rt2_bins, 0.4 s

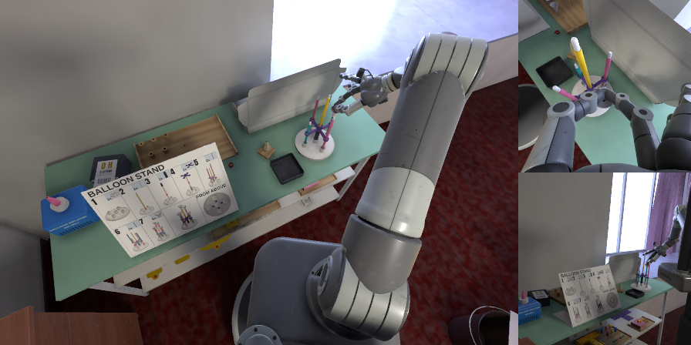R 727 -52 229, 14 65 -75, 99 -16 4, 0, tips 0 -12 176, 30 124 157, 0 8 179, -30 125 157. Camera 5 165 938, 48 6 -87, 12 -99 0

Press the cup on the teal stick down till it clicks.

0 128 128 116 128 129 128 255 128 134 125 128 122 133 128 116 122 128 123 133
